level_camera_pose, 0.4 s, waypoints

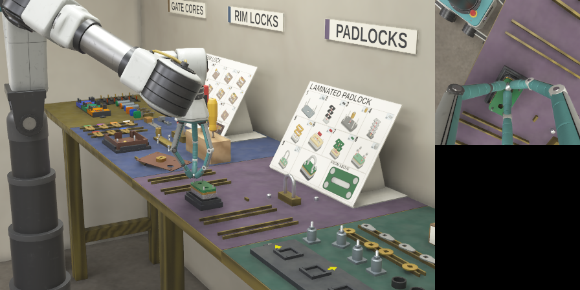R -68 552 1737, 0 100 1, 90 0 45, 7, tips 0 -9 199, 10 5 199, -8 5 199. Base. Camera 628, 0 26 96, 100 1 0
R483638684500600501590500545007t500500500i500500500m500500500 B500500500

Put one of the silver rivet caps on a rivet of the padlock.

R483640684501600500590499545000t500507498i490495496m510496496
